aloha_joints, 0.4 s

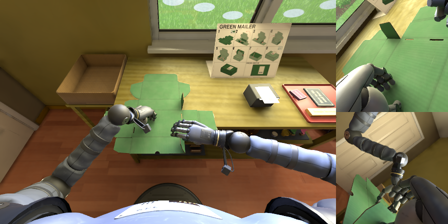R joints 30 62 -73 123 -8 12 38, 365 -46 76, 36 63 -69, 1 73 68, 53, tips 16 11 125, 21 79 125, 4 79 125, -12 80 122, -27 82 109. L joints 15 27 -33 119 26 -76 11, 461 95 16, 1 -1 -100, -84 54 -1, 34, tips 16 -29 122, 21 -79 125, 4 -75 124, -12 -80 122, -28 -82 109. Torso joints 605. Base. Head 0 54. Camera 122 -1 586, 58 0 -81, 0 -100 0
[0.266, 0.465, -0.577, 2.072, 0.461, -1.335, 0.191, 0.35, 0.016, -0.029, 0.122, 0.021, -0.079, 0.125, 0.004, -0.075, 0.124, -0.012, -0.080, 0.122, -0.028, -0.082, 0.109, 0.528, 1.075, -1.276, 2.147, -0.138, 0.210, 0.657, 0.56, 0.016, 0.011, 0.125, 0.021, 0.079, 0.125, 0.004, 0.079, 0.125, -0.012, 0.080, 0.122, -0.027, 0.082, 0.109, 0.605, 0.000, 0.000, 0.000, 0.001, 0.950]

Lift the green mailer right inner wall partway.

[0.264, 0.465, -0.585, 2.054, 0.459, -1.344, 0.187, 0.58, 0.015, -0.008, 0.124, 0.021, -0.079, 0.126, 0.004, -0.081, 0.125, -0.012, -0.080, 0.122, -0.027, -0.081, 0.109, 0.513, 1.091, -1.254, 2.146, -0.126, 0.234, 0.653, 0.52, 0.015, 0.014, 0.125, 0.021, 0.079, 0.125, 0.004, 0.079, 0.125, -0.012, 0.080, 0.122, -0.027, 0.081, 0.109, 0.604, 0.000, 0.000, 0.000, 0.002, 0.949]
